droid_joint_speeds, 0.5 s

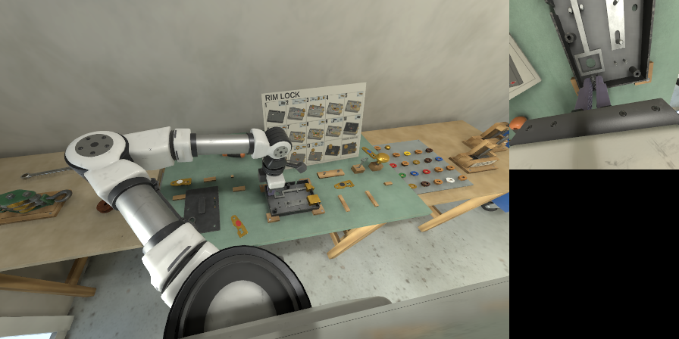R joints -45 101 92 133 83 81 3, 568 -128 33, 0 0 -100, -100 0 0, 9. Torso joints 613. Base. Head -10 50. Camera 246 -13 550, 63 -11 -77, -17 -99 0

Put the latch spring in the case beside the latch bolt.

[0.01, -0.02, 0.06, 0.00, 0.06, -0.03, -0.01, 1.00, 0.000, 0.000, 0.000, 0.000, 0.00, 0.00]
